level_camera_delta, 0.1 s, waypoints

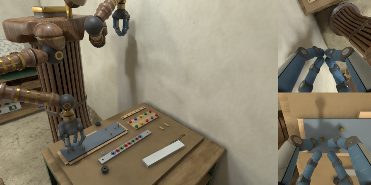R -350 765 787, 0 100 0, 100 0 -2, 29, tips 0 -25 179, 24 0 178, 0 24 178, -24 0 179. L -130 245 1450, 0 100 0, -38 0 -92, 10, tips 0 14 179, 14 0 178, 0 -15 179, -14 1 178. Base. Camera 867, 2 46 89, 100 -4 0

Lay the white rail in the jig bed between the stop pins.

R542483501500500501532t500482500i518500500m500519500r481500500 L501500500500500500499i500500500m500500500r500500500 B500500500
